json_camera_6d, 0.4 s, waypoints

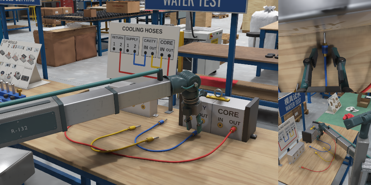R 233 149 1346, 17 85 49, 77 20 -61, 37. Base. Camera 610, -1 -95 -32
{"arm": {"position": [0.233, 0.149, 1.346], "rotation": [0.618, -0.486, 0.618, 0.767, 0.198, -0.611], "gripper": 0.037}, "base": [0.000, 0.000, 0.000]}

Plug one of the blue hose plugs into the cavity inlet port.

{"arm": {"position": [0.236, 0.165, 1.355], "rotation": [0.623, -0.485, 0.614, 0.762, 0.199, -0.616], "gripper": 0.037}, "base": [0.000, 0.000, 0.000]}
